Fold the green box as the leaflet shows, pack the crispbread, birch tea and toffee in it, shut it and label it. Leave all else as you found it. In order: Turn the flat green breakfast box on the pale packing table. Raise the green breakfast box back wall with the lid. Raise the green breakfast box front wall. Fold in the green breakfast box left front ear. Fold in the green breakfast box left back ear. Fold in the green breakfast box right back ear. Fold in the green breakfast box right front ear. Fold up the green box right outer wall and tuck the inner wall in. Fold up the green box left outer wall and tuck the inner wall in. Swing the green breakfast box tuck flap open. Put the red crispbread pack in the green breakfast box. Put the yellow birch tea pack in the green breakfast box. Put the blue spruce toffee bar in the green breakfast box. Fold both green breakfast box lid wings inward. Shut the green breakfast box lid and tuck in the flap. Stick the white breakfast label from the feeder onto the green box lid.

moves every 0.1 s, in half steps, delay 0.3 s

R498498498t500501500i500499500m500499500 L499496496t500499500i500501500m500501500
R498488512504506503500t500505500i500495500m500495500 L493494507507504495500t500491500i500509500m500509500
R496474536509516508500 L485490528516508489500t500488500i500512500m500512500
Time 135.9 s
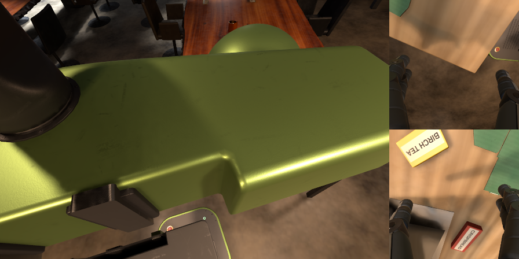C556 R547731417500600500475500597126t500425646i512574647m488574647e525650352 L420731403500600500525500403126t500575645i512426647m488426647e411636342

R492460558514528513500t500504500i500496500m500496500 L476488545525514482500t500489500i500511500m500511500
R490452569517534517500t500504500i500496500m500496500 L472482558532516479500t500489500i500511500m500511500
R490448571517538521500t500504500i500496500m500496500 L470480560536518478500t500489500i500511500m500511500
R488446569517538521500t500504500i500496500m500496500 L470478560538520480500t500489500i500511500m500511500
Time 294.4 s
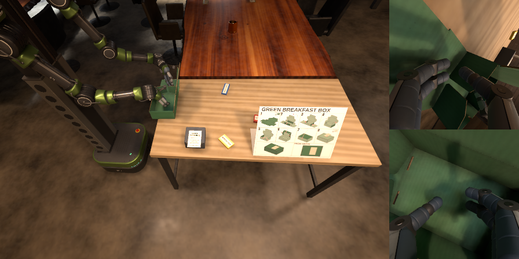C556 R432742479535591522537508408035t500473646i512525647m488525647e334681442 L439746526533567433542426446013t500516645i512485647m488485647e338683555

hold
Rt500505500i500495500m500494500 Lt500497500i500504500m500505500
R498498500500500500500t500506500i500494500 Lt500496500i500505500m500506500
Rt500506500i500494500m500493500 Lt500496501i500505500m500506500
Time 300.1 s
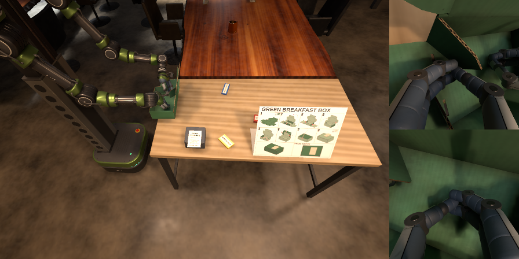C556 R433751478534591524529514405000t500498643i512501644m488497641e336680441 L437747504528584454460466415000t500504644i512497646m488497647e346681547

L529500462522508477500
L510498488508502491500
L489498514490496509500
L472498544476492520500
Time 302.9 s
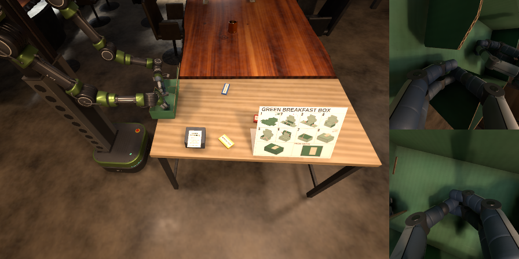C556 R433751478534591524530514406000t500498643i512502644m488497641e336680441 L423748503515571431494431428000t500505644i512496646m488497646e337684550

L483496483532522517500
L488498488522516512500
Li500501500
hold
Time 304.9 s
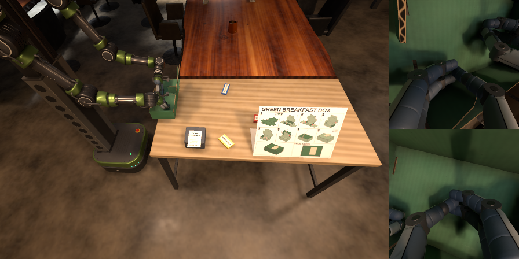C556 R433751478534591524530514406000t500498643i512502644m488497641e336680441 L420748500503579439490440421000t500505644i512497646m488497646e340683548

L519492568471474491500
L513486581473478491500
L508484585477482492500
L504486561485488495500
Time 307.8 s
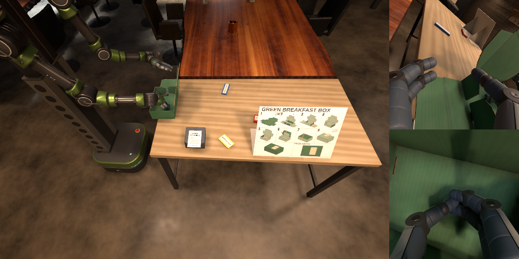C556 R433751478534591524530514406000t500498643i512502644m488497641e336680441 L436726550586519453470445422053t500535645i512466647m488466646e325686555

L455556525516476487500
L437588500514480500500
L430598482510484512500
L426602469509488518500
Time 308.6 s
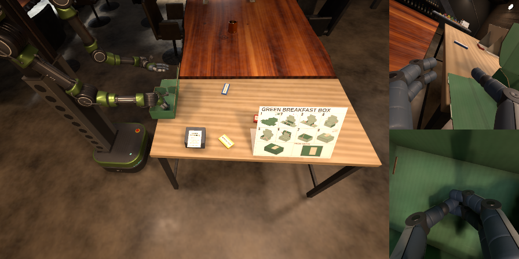C556 R433751478534591524530514406000t500498643i512502644m488497641e336680441 L426737559597510477481465408053t500535645i512466647m488466646e315687551

L435588465505494519500
L455560476504496515500
L476532488501498508500
hold
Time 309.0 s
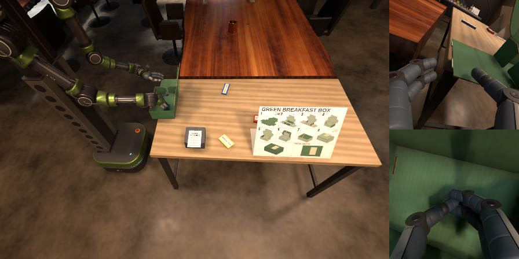C556 R433751478534591524530514406000t500498643i512502644m488497641e336680441 L412757552595524482490467406053t500535645i512466647m488466646e308688547

L498502500
hold
hold
L525498498502500500500
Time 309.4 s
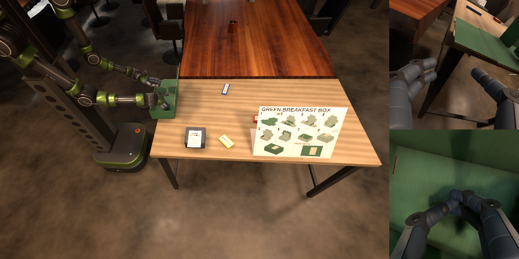C556 R433751478534591524530514406000t500498643i512502644m488497641e336680441 L408763550594529483493468406053t500535645i512466647m488466646e307688546

L549494496
L558480495508504501500
L546468493514510500500
L528456490524516500500
L516454489532522501500
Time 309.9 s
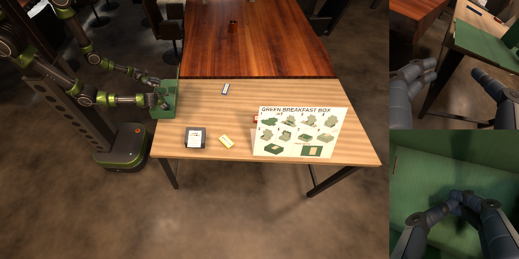C556 R433751478534591524530514406000t500498643i512502644m488497641e336680441 L412762549594529483493469405053t500535645i512466647m488466646e310688548

L512452488538524502500
L510454488540526501500
L511454486540526501500
L511454484540526501500
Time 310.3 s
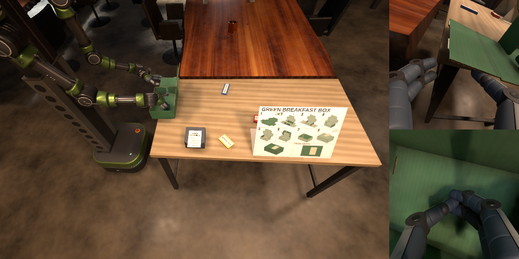C556 R433751478534591524530514406000t500498643i512502644m488497641e336680441 L417755548592533479484482403052t500535645i512466647m488466646e307688546

L510454479542522501500
L508456475543518499500
L507458469545514497500t500502501
L506460464545512497500
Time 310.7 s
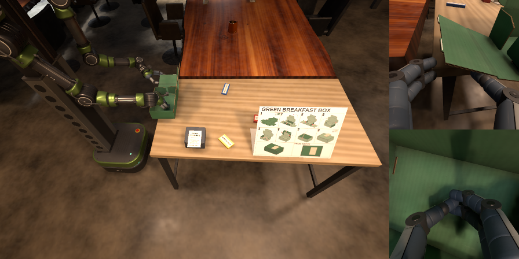C556 R433751478534591524530514406000t500499643i512502644m488497641e336680441 L419748545588539474469506405051t500534645i512466647m488466646e304687545

L507460461545512495500
L505460460545512495500
L505464460546510493500
L503468460546508491500t500502500
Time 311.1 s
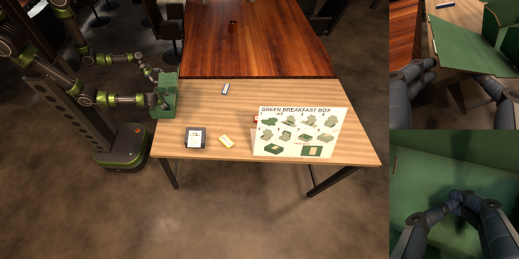C556 R433751478534591524530514406000t500499643i512502644m488497641e336680441 L420741540586545477461530413052t500535646i512466647m488466646e299687545

L499476459545504487500
L496482461544502481500
L494488461542500477500
L494490461541498474500t500502499
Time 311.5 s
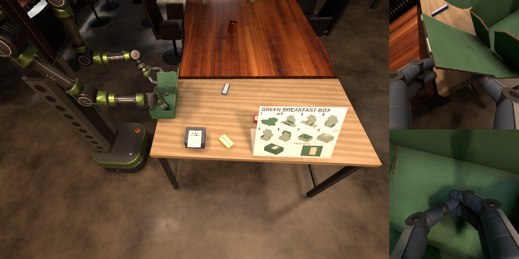C556 R433751478534591524530514406000t500499643i512502644m488497641e336680441 L421736535587547483458551425052t500535646i512466647m488466646e296686546

L494488461541498474500
L494490461541498474500
L494492461541502474500t500501500
L496496463541504474500
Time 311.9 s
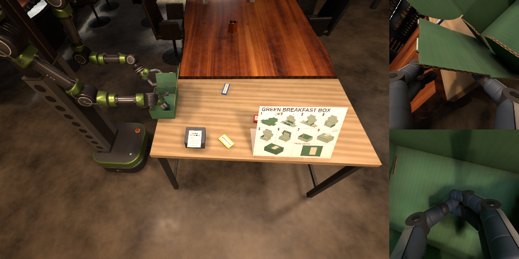C556 R433751478534591524530514406000t500499643i512502644m488497641e336680441 L420733529592539494465573441053t500536646i512466647m488466646e291685550

L495502467538508476500t500500501
L497508469538512478500
L496514473540514478500
L498516475540516480500
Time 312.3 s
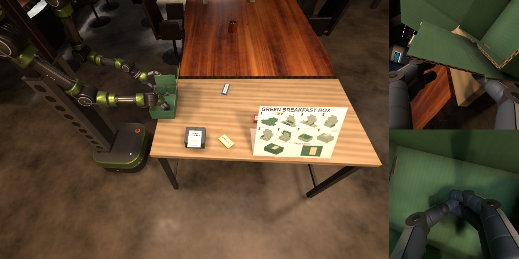C556 R433751478534591524530514406000t500499643i512502644m488497641e336680441 L420732522597524502478591464053t500536645i512466647m488466646e290685556

L498516475539518482500
L500514478539520484500
L499510482540522490500
L500506486541524495500i500501500
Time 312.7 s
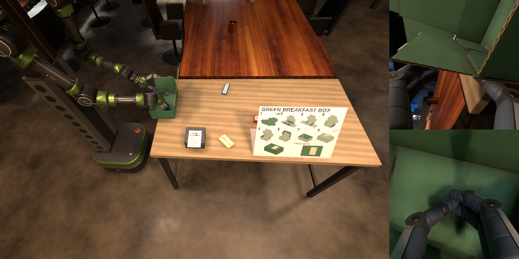C556 R433751478534591524530514406000t500499643i512502644m488497641e336680441 L419733518599513498487598484053t500535646i512466647m488466646e291685557

L502504488541526499500t500500499
L502502490540526503500i500503499
L502502490540526503500i500504499
L502500490542526505500i500504500
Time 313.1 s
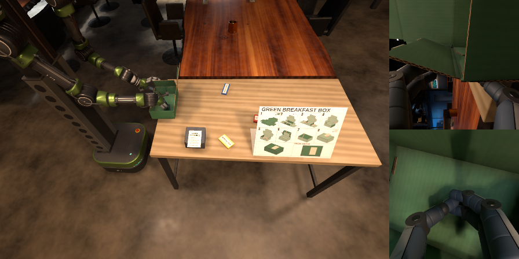C556 R433751478534591524530514406000t500499643i512502644m488497641e336680441 L419735514599508486494599512054t500535646i512464647m488466646e293686557

L502500490541526507500i500504500
L503500492541526509500t500501501
L503502492541526511500
L505504493540526513500
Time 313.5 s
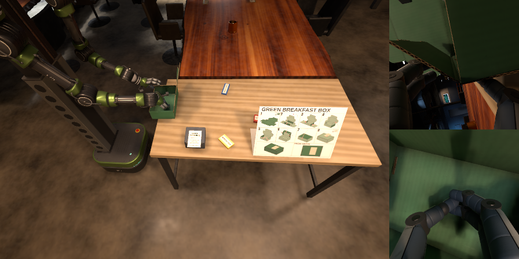C556 R433751478534591524530514406000t500499643i512502644m488497641e336680441 L420735512596513476496595532052t500535645i512465646m488466646e293686556

L506504491540526515500
L506506491540524517500t500499500
L508508491540522517500
L507510493539520519500i500501500
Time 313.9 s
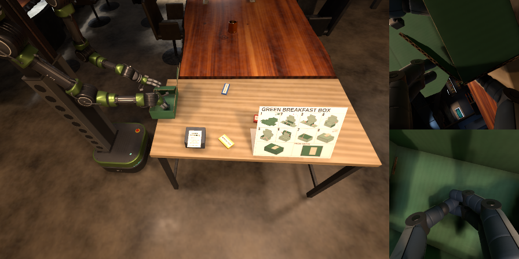C556 R433751478534591524530514406000t500499643i512502644m488497641e336680441 L421735511591524466498584554053t500536646i512467647m488466646e294686555

L509512493539520521500
L507514493539520523500
L507514493536520526500i500501500
L505516495532520530500i500500501
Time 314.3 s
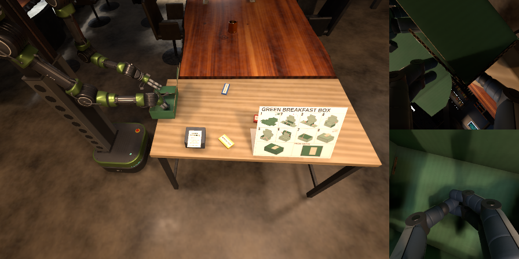C556 R433751478534591524530514406000t500498643i512502644m488497641e336680441 L422737509582543462499568574052t500535646i512467646m488466646e300687553

L503516496529520533500i500499500
L503516496525518531500
L502510498519514521500
L500506500i500502500
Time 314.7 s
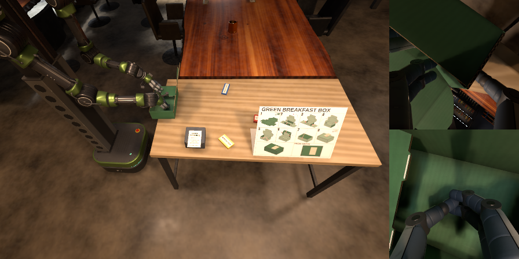C556 R433751478534591524530514406000t500498643i512501644m488497641e336680441 L423740508569562463500551586052t500535646i512466647m488466646e308688549

L498502500503502505500
L498502500i500503500
hold
hold
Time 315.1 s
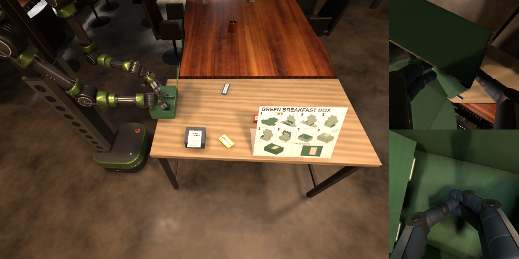C556 R433751478534591524530514406000t500498643i512501644m488497641e336680441 L423742507558573465501542591053t500535646i512464647m488466646e312688547

L502506500510502502500t500495500i500501500m500505500
L502512500519504505500
L506518501527506509500t500499500i500501500m500505500
L506520501531506511500i500501500m500505500
L508520501531506511500i500501500m500505500
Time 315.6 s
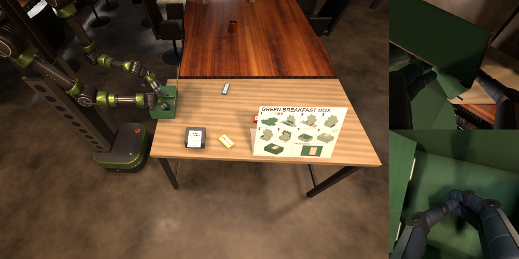C556 R433751478534591524530514406000t500498643i512501644m488497641e336680441 L423742507558574466501542591052t500534646i512464647m488466646e312688547

L508518503531508511500t500495499i500503500m500503500
L507518505529508511500t500493498i500505499m500503499
L507520505527508511500t500493498m500503499
L507516507523506508500t500495499i500504499m500504499
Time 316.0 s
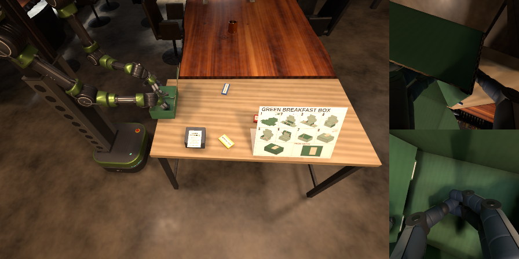C556 R433751478534591524530514406000t500498643i512501644m488497641e336680441 L424745508551583478502524597048t500533646i512464647m488472646e319687543

L505512509519504505500i500503500m500504500
L503506509514502502500t500497500i500503500m500504500
L501504508512502502500t500496500i500504500m500505500
L503502509t500495500i500505500m500506500
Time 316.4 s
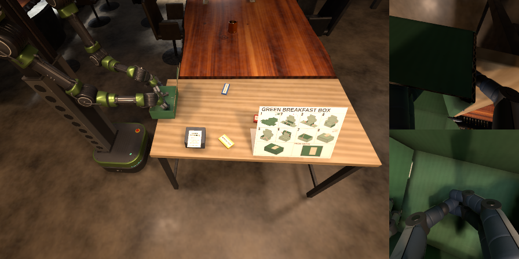C556 R433751478534591524530514406000t500498643i512501644m488497641e336680441 L425748509546588489506510599037t500525644i512468646m488473646e324686540

L503500509506500501500t500495499i500506500m500507499
L503496507504500501500t500494499i500506500m500508499
L501496506t500494499i500507499m500510498
L501496506t500494499i500508499m500511498
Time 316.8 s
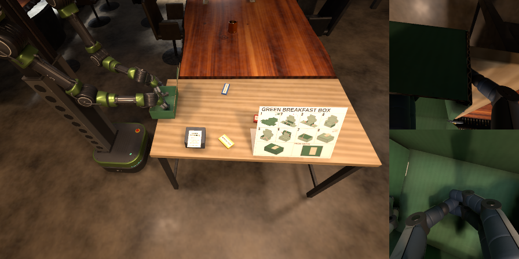C556 R433751478534591524530514406000t500498643i512501644m488497641e336680441 L425749510545589494507504600030t500521644i512472646m488476646e325686539

L501496504t500494498i500509498m500512497
L501496504t500493498i500510498m500513497
Lt500492497i500511497m500514496
Lt500491497i500511497
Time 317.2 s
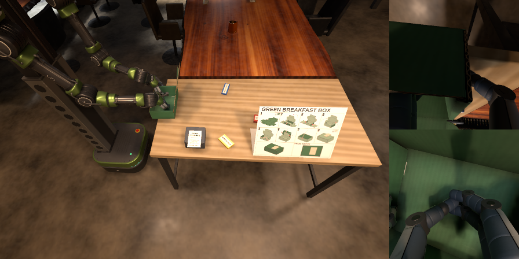C556 R433751478534591524530514406000t500498643i512501644m488497641e336680441 L425748510544589495507502600023t500516643i512474646m488478646e325686539

Li500512497m500515496
Lt500490496
Lt500489495i500513496m500516495
hold
Lt500488495i500514496m500517494
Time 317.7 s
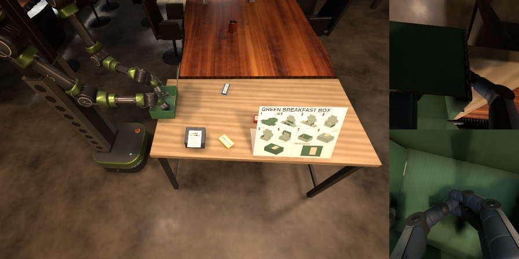C556 R433751478534591524530514406000t500498643i512501644m488497641e336680441 L425748510544590495507502600022t500515643i512475646m488478647e325686539

hold
Lt500486494i500515496m500518494
L501494504
L501490504t500485493i500515495m500519493
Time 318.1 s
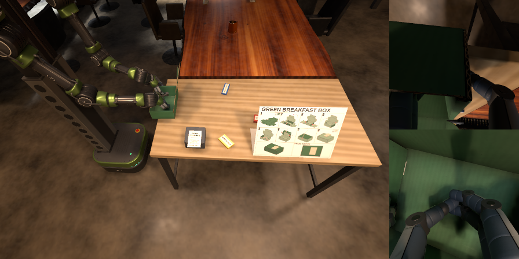C556 R433751478534591524530514406000t500498643i512501644m488497641e336680441 L425748510544589495507502600021t500515643i512475646m488479647e325686539

L502486502t500483492i500516495m500520493
L502484502
L502484500t500482492i500513496m500519493
hold
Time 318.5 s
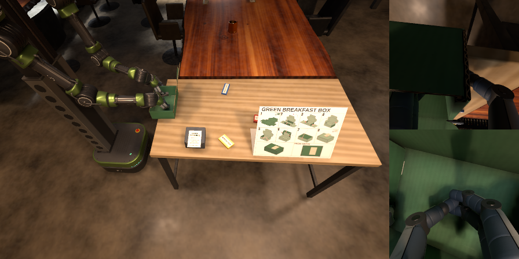C556 R432751478534591524530514406000t500498643i512501644m488497641e336680441 L425748511544590495507502600017t500514643i512479646m488481646e325686539

L500490498t500482492m500516494
Lt500482491i500507498m500515494
Li500509497
Li500510496
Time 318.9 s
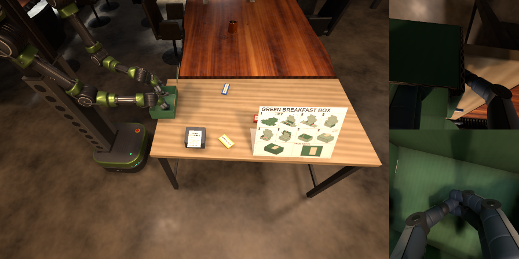C556 R432751478534591524530514406000t500499643i512501644m488497641e336680441 L425747511544590495507502600006t500510642i512487644m488488645e325686539

Lt500482491m500515494
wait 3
R488492502
R488460502 L501494496
R489426502t500518489 L501496496
R497400504500498500500 L496502499
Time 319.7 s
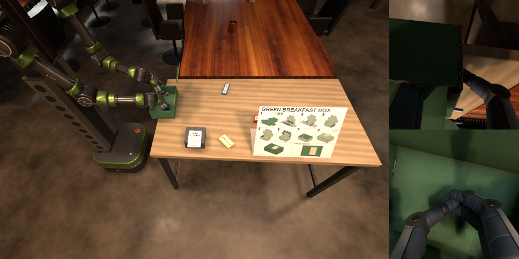C556 R432751478534591524530514406000t500499643i512501644m488497641e335680441 L425747512544590495507502600004t500510643i512489644m488489646e325686539

R506392511498490502500 Lt500488495i500507498m500511496
R517392521493480505500 L495502503t500489495i500506498m500510496
R528396529490470509500 L497504504
R532406540488464508500
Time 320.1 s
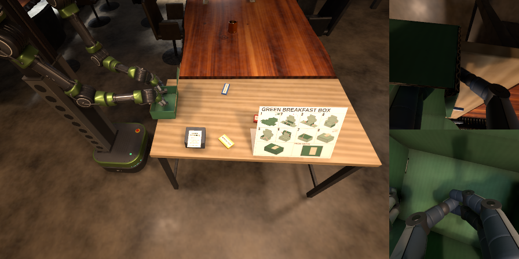C556 R431742478533591524530514406000t500499643i512502644m488498643e332682441 L426747511545589495507502600004t500509643i512488644m488489646e325686539

R532432564483464505500t500513493i500491496m500492497 L498504502
R530460590478468498500t500507496i500496498m500498499 L498502502
R520494609477472490500t500500499i500501500m500503501
R515518616480476485500t500498500i500503501m500505502 L498502502502500502500t500487494i500509496m500512495
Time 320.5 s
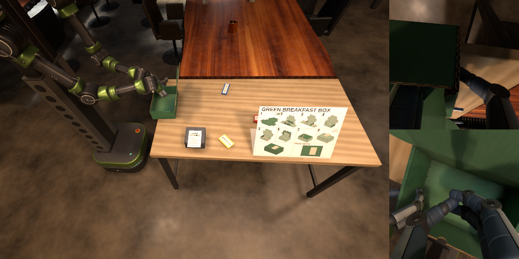C556 R436723484525594524545511411000t500499643i512502644m488498643e345675445 L425747511545589495507502600004t500509643i512488644m488488646e325686539

R507536613485478483500t500498500 Lt500485493i500510496m500514495
R504540600489480484500m500504502 Lt500483492i500512495m500516494
R499530567492484488500t500499500m500505502 L498502500500500500500t500482491i500513494m500517493
R498514534
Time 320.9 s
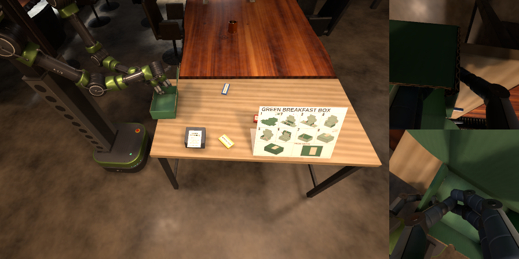C556 R439721499525595517558499418000t500496644i512504645m488500644e352670452 L425747511544589495507502600004t500509643i512488644m488488646e325686539

Rt500499500
R498500502500500498500m500505502
hold
Rt500498500m500506503
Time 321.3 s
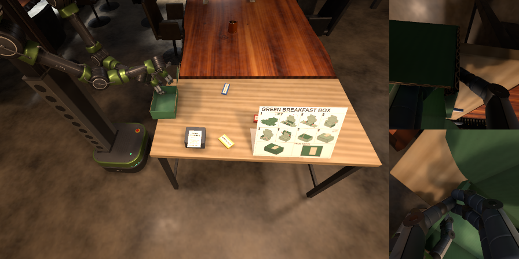C556 R440727512531594514565490425000t500495644i512505646m488500644e354667460 L425747511544590495507502600003t500509643i512488644m488488646e325686539

Ri500499500
R498508498
R501522494
R501532492t500504498i500497499m500498499
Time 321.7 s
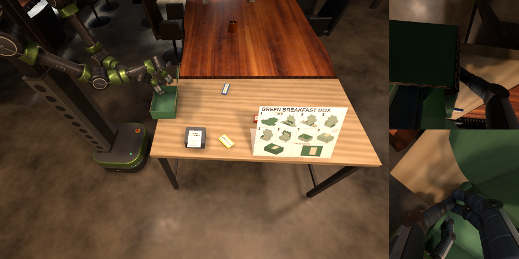C556 R440727512531594514565489425000t500494644i512505646m488500644e354667460 L425747511544590495507502600003t500509643i512488644m488488646e325686539

R499534494t500513493i500491495m500490494
R495532495t500520488i500485492m500483491
R489534494t500513493i500489495m500489495
R483540491t500505498i500495498m500495499
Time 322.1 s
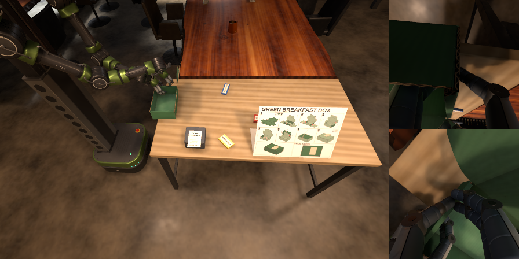C556 R440730512531594514565489425000t500494643i512504646m488505646e354667460 L425747511544590495507502600003t500509643i512488644m488488646e325686539

R479548490t500498501i500501500m500500502
R481548493t500495503i500502501m500502504
R483546493t500503500i500495498m500493500 L498500500
Rt500511495i500487494m500486496 Lt500483491i500514493
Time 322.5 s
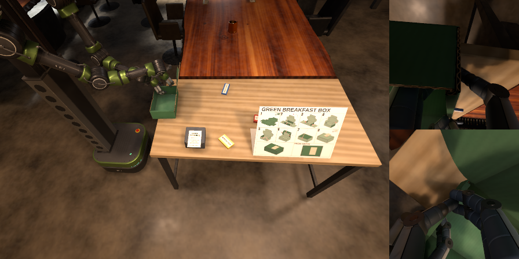C556 R441732511533593514565489425000t500498641i512502645m488502642e354667459 L425747511544590495507502600004t500509643i512488644m488488646e325686539

Rt500515492i500484492m500483494
R485544495499500506500m500484494
R488536498m500482492
Rt500511495
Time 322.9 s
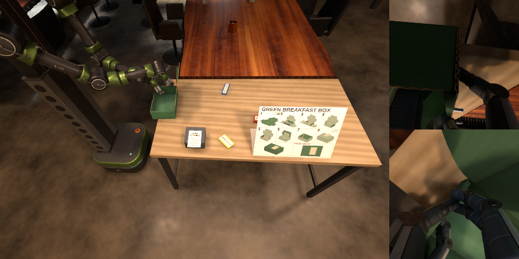C556 R440733510534593514565488425000t500500640i512503645m488504643e353668459 L425748511544590495507502600004t500508643i512487645m488488647e326686539

Lt500488494i500511495m500513494
Lt500496498i500504498m500505498
Lt500501500i500499500m500499500
Lt500502500i500498500m500498500
Lt500503500i500497500m500497500
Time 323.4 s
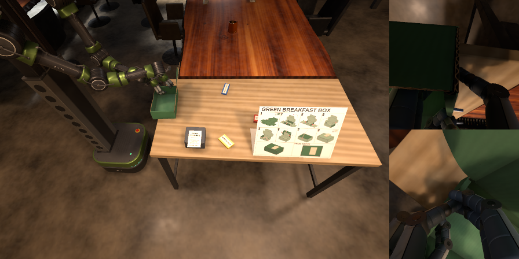C556 R440734510534593515565489425000t500504638i512501643m488503645e353668458 L425748511544590495507502600004t500509643i512487645m488488647e325686539

Lt500503500i500496500m500496500
Lt500513501i500490501m500489500
Lt500512502i500492502
Lt500510502
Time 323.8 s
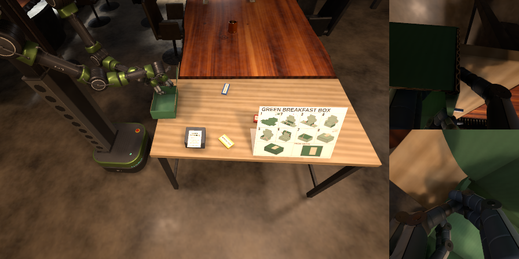C556 R440734510534593515565489425000t500504638i512501643m488503645e353668458 L425748511544590495507502600009t500512643i512485645m488486647e325686539

hold
Li500499500
Li500499500
Lt500501500
